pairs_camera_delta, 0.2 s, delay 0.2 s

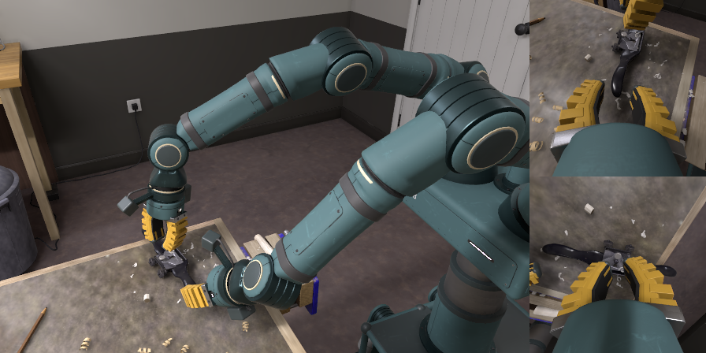R -200 122 860, -15 89 43, -85 -34 41, 18. L -109 200 785, -61 23 76, 70 -29 65, 38. Camera 634, -1 -85 -53

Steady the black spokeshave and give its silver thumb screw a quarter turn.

R: position x=-2 y=+11 z=+6 rotation rx=-0.5 ry=+0.0 rz=+0.0 grip=-2 | L: position x=-18 y=+5 z=+22 rotation rx=-0.5 ry=+0.4 rz=+0.2 grip=-1
